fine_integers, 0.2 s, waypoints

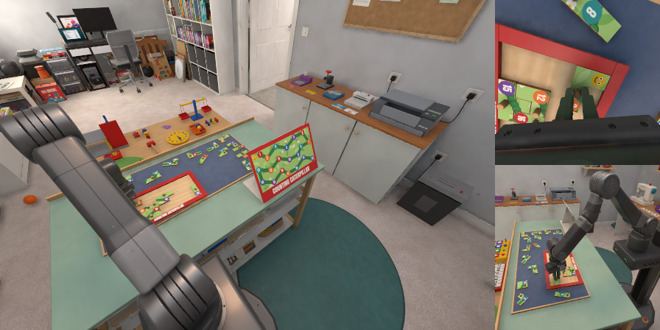R 634 62 799, 0 1 -100, 94 35 0, 12. Base. Head -38 44. Camera -102 -50 1538, 57 -44 -69, -61 -79 0
63398,6182,79875,-17857,-25788,-69,1245,0,0,0,-6566,7594

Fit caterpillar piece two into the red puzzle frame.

63435,6154,79915,-17876,-25714,26,1648,-15,-6,0,-6539,7596
